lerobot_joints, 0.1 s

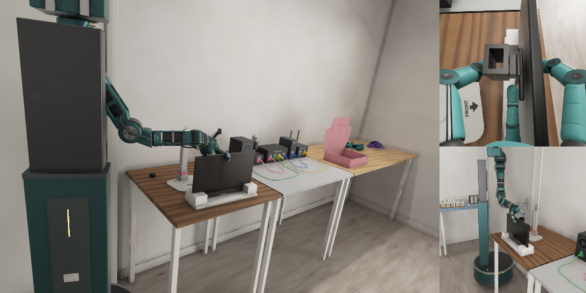R joints 92 26 67 66 -59 65, 184 -602 978, 22 -67 -71, -94 6 -35, 54, tips 0 -44 152, 39 23 152, -14 8 146. Torso joints 797. Base. Camera -1034 -208 1408, 92 -29 -27, -27 -96 11
{"j1.pos": 91.7, "j2.pos": 25.6, "j3.pos": 67.4, "j4.pos": 66.2, "j5.pos": -59.0, "j6.pos": 65.0, "grip.pos": 36, "thumb_x.pos": 0.0, "thumb_y.pos": -44.0, "thumb_z.pos": 152.5, "index_x.pos": 39.2, "index_y.pos": 22.7, "index_z.pos": 152.5, "middle_x.pos": -14.1, "middle_y.pos": 8.1, "middle_z.pos": 145.9, "t1.pos": 796.7, "forward.pos": 0.0, "left.pos": 0.0, "turn_left.pos": 0.0}

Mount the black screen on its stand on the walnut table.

{"j1.pos": 91.5, "j2.pos": 25.1, "j3.pos": 71.5, "j4.pos": 63.8, "j5.pos": -60.2, "j6.pos": 68.2, "grip.pos": 26, "thumb_x.pos": 0.0, "thumb_y.pos": -24.5, "thumb_z.pos": 148.2, "index_x.pos": 15.5, "index_y.pos": 8.8, "index_z.pos": 146.0, "middle_x.pos": -13.9, "middle_y.pos": 7.7, "middle_z.pos": 145.2, "t1.pos": 796.8, "forward.pos": 0.0, "left.pos": 0.0, "turn_left.pos": 0.0}
